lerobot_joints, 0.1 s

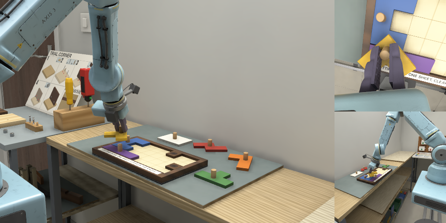R joints 12 40 31 124 62 -15 106, 545 124 92, 41 20 -89, 43 -90 0, 13. Torso joints 537. Base. Camera -116 -781 413, 66 71 -23, 73 -68 1
{"j1.pos": 11.7, "j2.pos": 39.9, "j3.pos": 30.6, "j4.pos": 124.3, "j5.pos": 62.5, "j6.pos": -15.2, "j7.pos": 106.2, "grip.pos": 18, "t1.pos": 537.1, "forward.pos": 0.0, "left.pos": 0.0, "turn_left.pos": 0.0}

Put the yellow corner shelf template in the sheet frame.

{"j1.pos": 15.3, "j2.pos": 39.3, "j3.pos": 28.8, "j4.pos": 124.1, "j5.pos": 65.9, "j6.pos": -18.1, "j7.pos": 112.4, "grip.pos": 14, "t1.pos": 537.2, "forward.pos": 0.0, "left.pos": 0.0, "turn_left.pos": 0.0}
